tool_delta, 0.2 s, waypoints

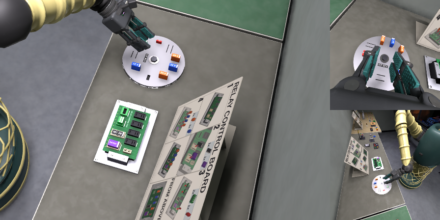R 33 1205 933, 71 67 -21, -28 0 -96, 35. Camera 1296, 7 87 49, 100 -8 0

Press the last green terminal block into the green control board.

R492479506501498499500
